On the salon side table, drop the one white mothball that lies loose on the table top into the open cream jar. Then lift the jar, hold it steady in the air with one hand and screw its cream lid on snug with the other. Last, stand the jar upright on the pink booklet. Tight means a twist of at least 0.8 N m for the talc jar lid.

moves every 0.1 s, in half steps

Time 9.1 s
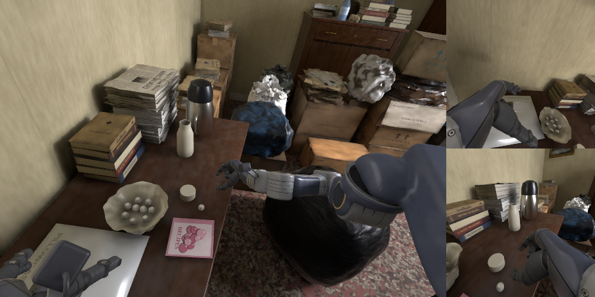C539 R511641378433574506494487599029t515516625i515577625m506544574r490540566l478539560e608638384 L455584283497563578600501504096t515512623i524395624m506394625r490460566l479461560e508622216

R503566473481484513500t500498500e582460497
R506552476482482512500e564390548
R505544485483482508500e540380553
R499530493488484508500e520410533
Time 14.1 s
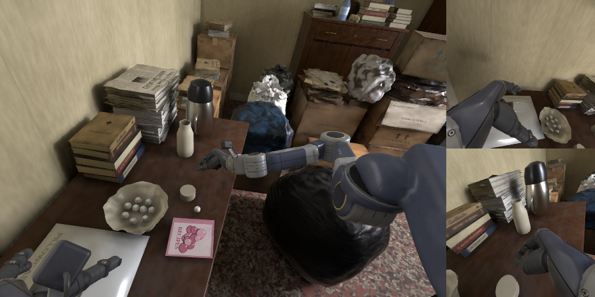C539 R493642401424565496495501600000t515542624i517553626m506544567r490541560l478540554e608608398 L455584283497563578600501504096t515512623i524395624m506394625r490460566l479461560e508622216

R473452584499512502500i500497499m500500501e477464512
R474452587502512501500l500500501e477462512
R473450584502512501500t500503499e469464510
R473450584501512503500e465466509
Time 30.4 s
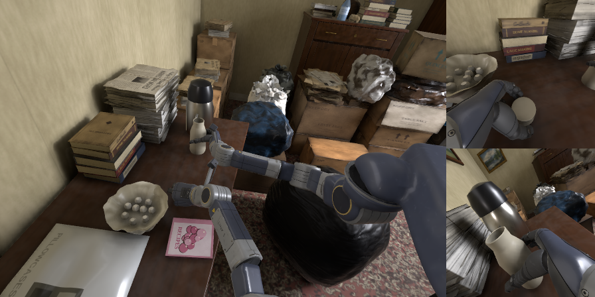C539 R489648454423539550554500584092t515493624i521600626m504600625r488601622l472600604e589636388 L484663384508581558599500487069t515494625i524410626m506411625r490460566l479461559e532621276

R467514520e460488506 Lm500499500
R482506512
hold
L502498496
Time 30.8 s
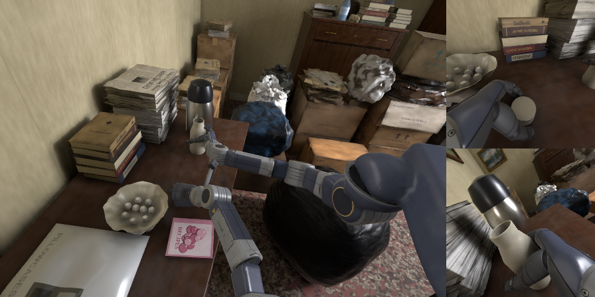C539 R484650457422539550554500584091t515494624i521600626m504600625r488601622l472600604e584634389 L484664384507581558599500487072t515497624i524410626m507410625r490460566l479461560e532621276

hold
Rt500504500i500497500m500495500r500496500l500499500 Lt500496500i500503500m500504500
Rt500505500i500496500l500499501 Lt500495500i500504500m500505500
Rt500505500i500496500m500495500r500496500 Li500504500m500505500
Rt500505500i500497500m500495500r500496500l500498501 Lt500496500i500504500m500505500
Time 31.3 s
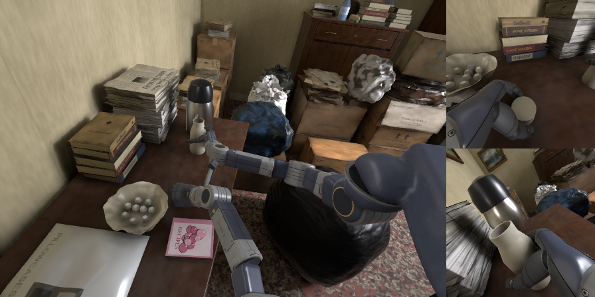C539 R484650457423539550554500584082t515498624i521596626m504596625r488597622l472600605e584634389 L484664384507581558599500487064t515493624i524413626m506414625r490460566l479461560e532621276

Rt500505500i500496500m500495500r500496500l500499500 Lt500496500i500504500m500505500
Rt500505500m500495500r500496500l500499501 Lt500496500i500505500m500505500
Rt500505500i500497500m500495500r500495500l500498501 Lt500496500i500505500m500505500
Rt500505500i500497500m500495500r500495500l501490504 Lt500501500i500505500m500501500
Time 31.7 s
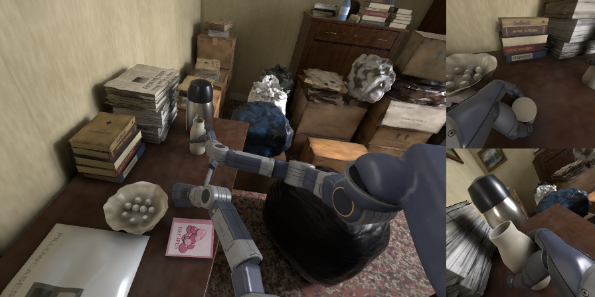C539 R484650457423539550554500584073t515503624i521592626m504590625r488593622l472598605e584634389 L484664384507581558599500487056t515490624i524418626m506419625r490460566l479461560e532621276

Rt500504500i500497500m500495500r500495500l501500500 Lt500499500i500501500
R501498498t500504500i500497500m499500500r500495500l500498501 Lt501483498i499507499m500508498r500500499l500500499
Rt500504500i500497500m500501500r500495500l500493501 Lt502465493i499515498m499516496r500500497l501500497
Rt500504500i500497500r500501500l500489502 Lt504455487i498521496m499521494
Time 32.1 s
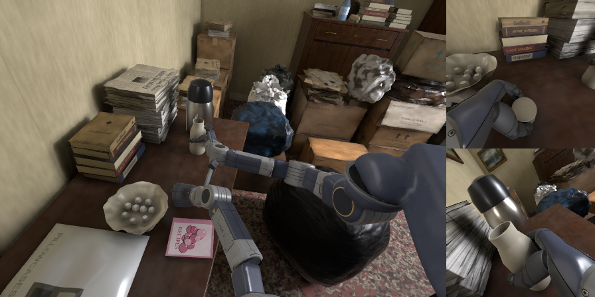C539 R484650457423539550554500584065t515508624i521589626m504588625r488588622l472592608e584634389 L484664384507581558599500487053t515488624i524420625m506420625r490460565l479461559e532621276

Rt500499500i500496500r500501500l500497501 Li498521496r500500497l501499497
Rl500494500 Lt504456486i498524495m500524493r500500497l501500497
Ri500496500l500499500
Rt500507500i500498500m500498500l500499500 Lr500500497l500500498
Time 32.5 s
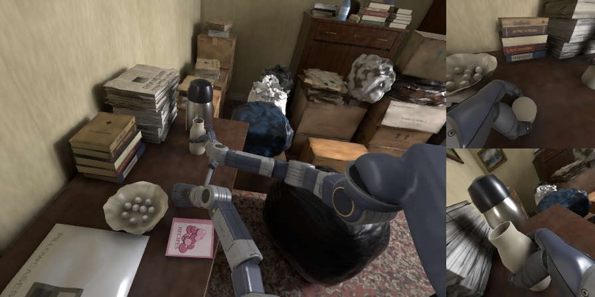C539 R484650457423539550554500584064t515507624i521585626m504588625r488589622l472584609e584634389 L484664384507581558599500487051t515487624i524420625m506421625r491460561l480461555e532621276

Rt501525497i500490499m500493499r500497500l500499500
Rt503541491i500482498m500489499r500495500l500497501 Lm499523493r500500497l500500498
Rt503543488i500478496m500488498r500494500l500496501
Rt503544487i500476496m500485498r500494500l501495501 Lr499499498l500499498
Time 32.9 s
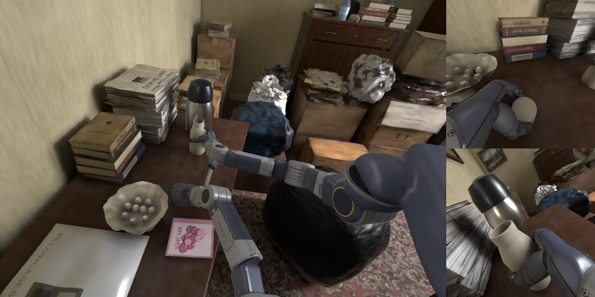C539 R484650457423539550554500584057t516512624i521582625m504586625r488588622l472586609e584634389 L484664384507581558599500487051t515487624i524420625m506421625r491460558l479461553e532621276

Rr500494500l501496501
Rt502544487r500494500 Le508502506
Lr500499499l500499499e518510508
Le522512510
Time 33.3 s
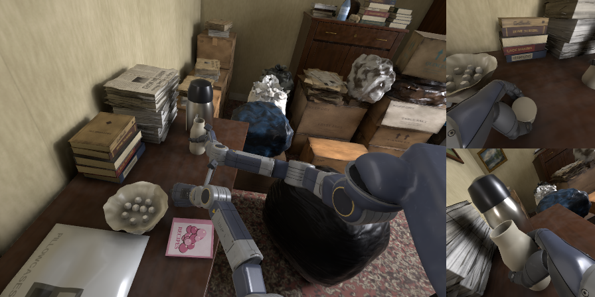C539 R484650457423539550554500584056t516512624i521581625m504586625r487587622l472585610e584634389 L484664384508581558599500487051t515487624i524420625m506421625r490459557l478459552e534623276

Le521510512
Lr500498499l500499500e521510512
Rl501498500 Le523508512
Le523506512
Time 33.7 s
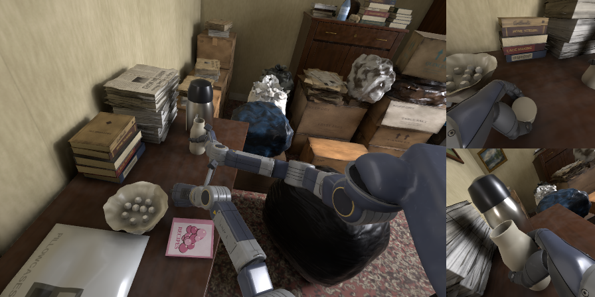C539 R484650457423539550554500584056t516512624i521581625m504586625r487587622l472585609e584634389 L484664384508582557599500487051t515487624i524420625m506421625r490457556l478458551e538625278

Le522502514
Le522500514
Rt501544487r501494500l501496501 Le522500514
Le522498514
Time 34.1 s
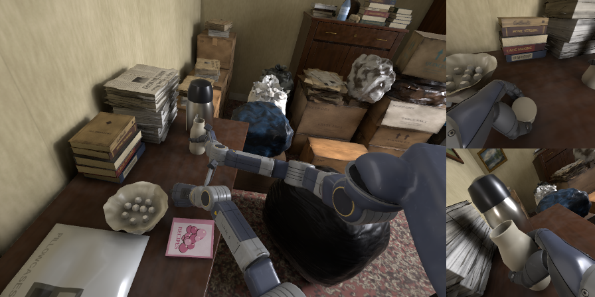C539 R484650457423539550554500584056t516512624i521581625m504586625r487587622l472585609e584634389 L484664384508581557599500487051t515487624i524420625m506421625r490457556l478458551e544627281

Le520496513
Lt505456486e520494513
Rl501498500 Le519492515
Le519490515
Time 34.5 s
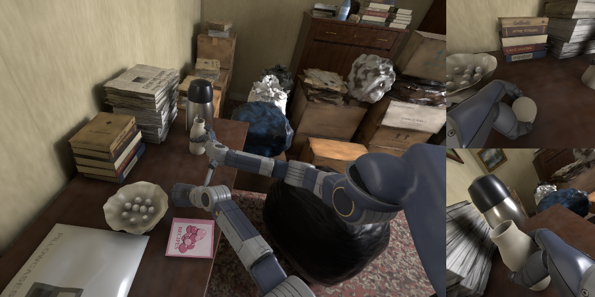C539 R484650457423539550554500584056t516512624i521581625m504586625r488587622l472585609e584634389 L484664384508581557599500487051t515487625i524420625m506421625r490457556l478458551e548626284

Le518488514
Le516488514
Rt500544487l501496501 Le516486514
Le514484513
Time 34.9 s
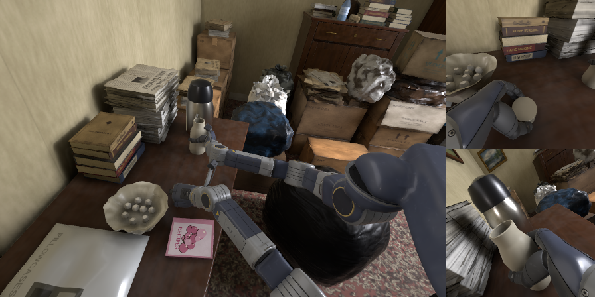C539 R484650457423539550554500584056t516512624i521581625m504586625r488587622l472586609e584634389 L484664384508581557599500487051t515487625i524420625m506421625r490457556l478458551e553624286

Re497510492
Re492530479
Rl501498500e486540467
Re483540464
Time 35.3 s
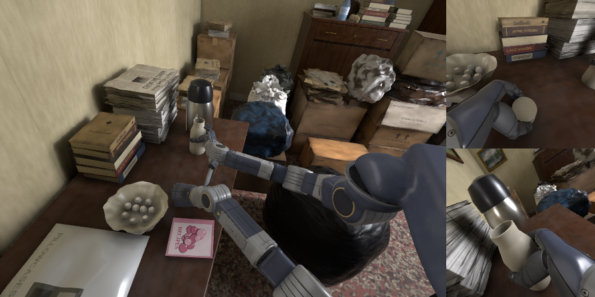C539 R484650457423539550554500584056t516512624i521581625m504586625r488587622l472585609e582640385 L484664384508581557599500487051t516487625i524420625m506421625r490457556l478458551e554623287

Re481538465
Rl501496501e481534465 Le500494504
Re479530464
Re477526463
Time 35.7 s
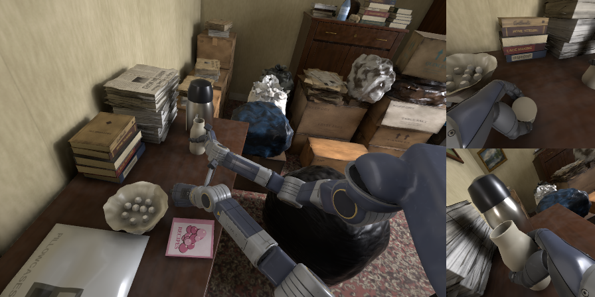C539 R484650457423539550554500584056t516512624i521581625m504586625r488587622l472586609e578647377 L484664384508581558599500487051t516487625i524420625m506421625r490457556l478458551e555623288

Re476524465
Rl501498500e475522467
Re473518466
Re473516466
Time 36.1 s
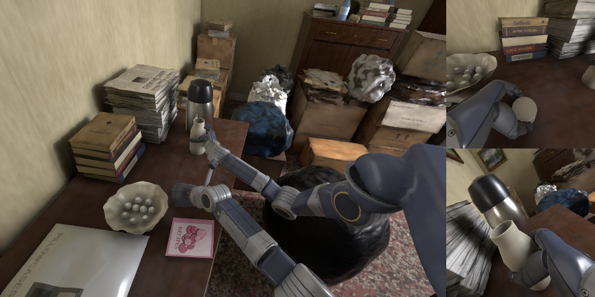C539 R484650457423539550554500584056t516512624i521581625m504586625r488588622l473586609e573652369 L484664384508581557599500487051t516487625i524420625m506421625r490457556l478458551e555623288

Rl501496501e473512468
R502492495500498500500e480510476 L502488496500498500500
R501476487500490500500e499506488 L506464496500494500500
R499464473501480503500 L511438496502490501500
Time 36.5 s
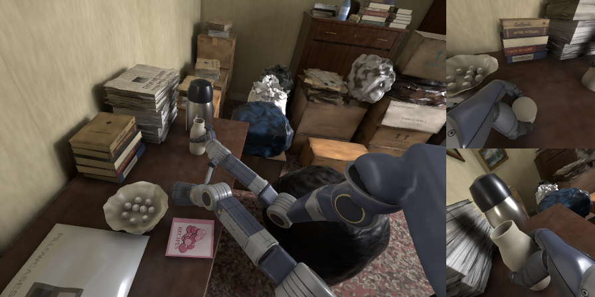C539 R484649456421540547551500586056t515512624i521581625m504586625r488588622l472586609e570655364 L484661384506582557599500489051t516487625i524420625m506421625r490457556l478458551e556622288

R498460451501472503500i499477497l502498500 L520416494502486501500
R495468428502466501500 L527404488500480500500
R495476414502462501500 L532398483500476500500
R495484408500462500500 L532400477500474500500
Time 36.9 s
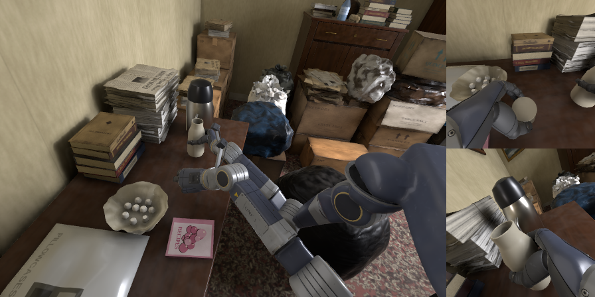C539 R483643441412539526529500596056t515512624i521582625m504586625r488588622l473586609e577659360 L489641382498581558600500503051t516487625i524420625m506421625r490457556l478458551e563620291

R496488402500462500500e539518476 L532402473498474499500
R499492399500462500500l501497501e537516475 L533406465498472499500
R502494398500464500500e535516472 L535408456500468500500
R502496398500464500500 L534414449500466500500
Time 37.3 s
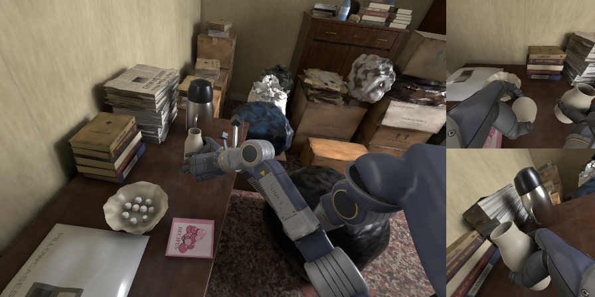C539 R482642418408539501501500600056t515512624i521582625m504586625r488588622l473586609e585663353 L496620375485581557597500525051t516487625i524420625m506421625r490457556l478458551e570614294

R504496399500462500500 L531420440500466500500e530470511
R507496400500462500500 L528428433500464500500
R512496400500462500500 L525438430498464499500
R512496400500462500500m501485497l501498500 L520448426497464501500e519478506
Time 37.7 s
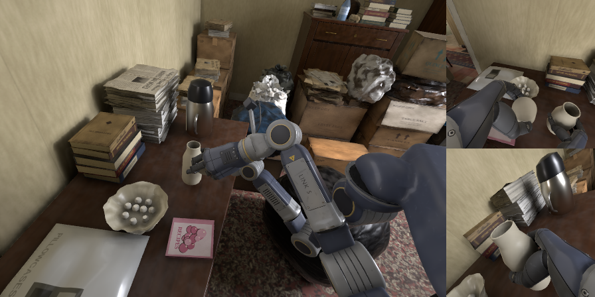C539 R483641398410539479477499597056t515512624i521582625m504586625r488588622l473586610e590666344 L500606363473581552588500547051t516487625i524420625m506421625r490457556l478458551e576610296

R513494403498462499500 L516462424497462501500e519488502
R516494406498462499500e498506464 L513476427500464500500e511496500
R519494408501462498500e494506464 L510490434500466500500
R519494408501460498500 L507502444498468499500
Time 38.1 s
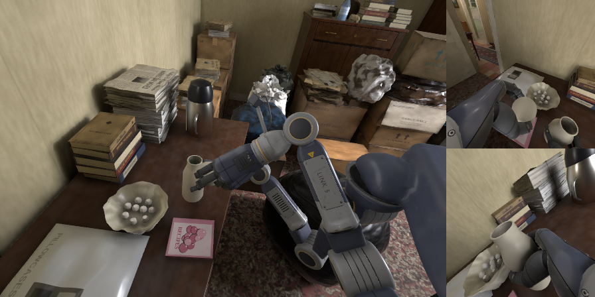C539 R487640374421539452448500585056t515512624i521582625m505586625r488588622l473586609e591667336 L503599346459581541570500571051t516487625i524420625m506421625r490457556l478458551e580609296

R523492414500462500500 L504512462498474499500
R526490417498462499500 L502514481500482500500
R526488422498462499500 L501508492499490502500
R526488426500462500500
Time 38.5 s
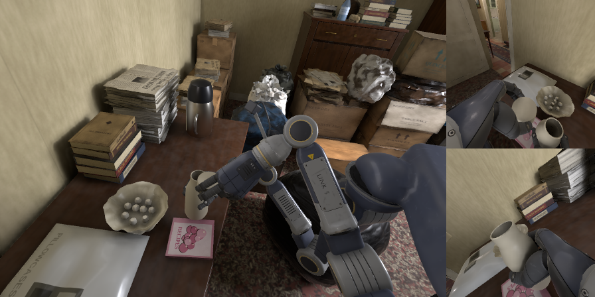C539 R493638355438539432426499567056t515512624i521582625m505586625r488588622l473586609e592667333 L503601340453581535559500580051t516487625i524420625m506421625r490457556l478458551e579610296

R527488429500462500500 L501500498498500499500
R527488435501462498500l500497501
R526488446499464497500 L503498497
R522488460498466499500
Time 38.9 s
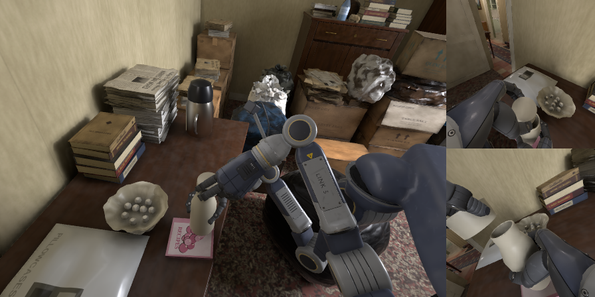C539 R499636341459539418410500544056t515512624i521582625m505586625r488588622l472586609e591667335 L503602340453582534559501581051t516487625i524420625m506421625r490457556l478458551e579610296

R513492475500472500500
R508494488501482498500
R504496495500492500500
R501498498500498500500
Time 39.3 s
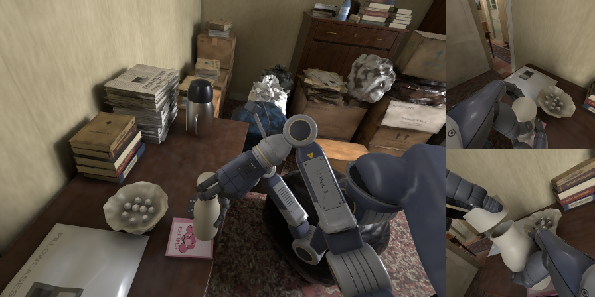C539 R502635338472539412405500531056t515512624i521582625m505586625r488588622l472586610e590666340 L503602340453582534559501580051t516487625i524420625m506421625r490457556l478458551e579610296

R501498498 L502498496
Rl501498500
hold
hold
R502498501504500500500 L503506499501500498500
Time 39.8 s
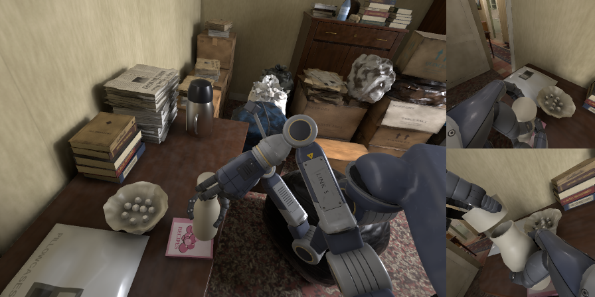C539 R502635338472539412405500531056t515512624i521582625m505586625r488588622l472586609e590666341 L503602340453582534559501580051t516487625i524420625m506421625r490457556l478458551e579610296

R503498503507500499500 L502518501499500497500
R504498502507500499500 L502524501499500497500
L503526499
R501496498 L503524497
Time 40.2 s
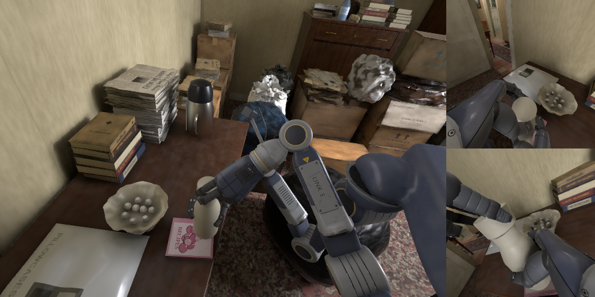C539 R502635338472542414405499531056t515512624i521582625m505586625r488588622l472586609e589666342 L503607341455583534559500580051t516487625i524420625m506421625r490457556l478458551e579613295

L503524497t503456485i497524494m500522493
L502522496
L501518498
L501512498500506500500
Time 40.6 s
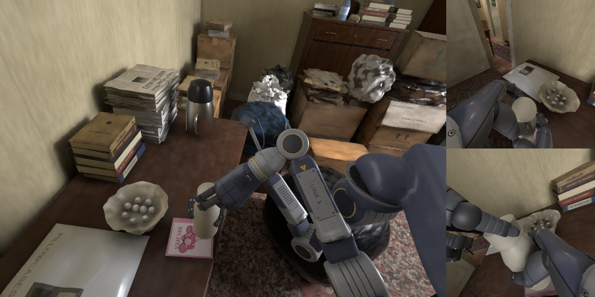C539 R502635338472542414405499531056t515512624i521582625m505586625r488588622l472586609e589666342 L503612341455583534559500580051t515487624i524421625m507421625r490457556l478458551e580616294

L502504496500516500500
L501500494500526500500e515522491
Rt503544487 L498500495500534500500
L498500495500538500500
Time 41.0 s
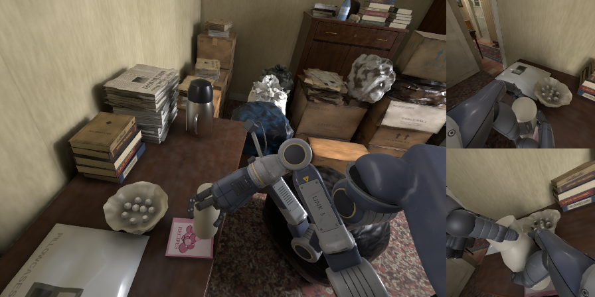C539 R502635338472542414405499531056t515513624i520582625m505586625r488588622l472586609e589666342 L503612341462583541573499568051t515487624i524421625m507421625r490457556l478458551e582621292

L498500495500538500500
L498502495499536502500
L499502497499536502500
L499502497500538500500
